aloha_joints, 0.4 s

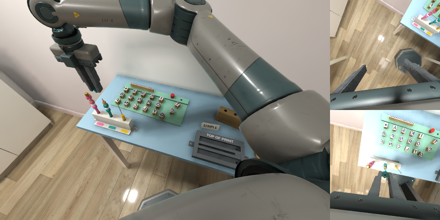R joints 96 4 -84 85 -85 97 -65, 582 93 269, 0 0 -100, -55 -84 0, 21. L joints 117 77 -86 117 -69 114 -135, 424 458 389, 0 0 -100, 0 -100 0, 128. Torso joints 834. Base. Camera 126 -22 643, 56 -21 -80, -35 -94 0
[2.047, 1.339, -1.494, 2.049, -1.205, 1.990, -2.349, 1.00, 1.671, 0.067, -1.465, 1.481, -1.481, 1.690, -1.137, 0.17, 0.834, 0.000, 0.000, 0.000]

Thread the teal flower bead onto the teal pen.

[2.047, 1.339, -1.494, 2.049, -1.205, 1.990, -2.349, 1.00, 1.621, 0.075, -1.499, 1.507, -1.526, 1.648, -1.127, 0.12, 0.834, 0.000, 0.000, 0.000]
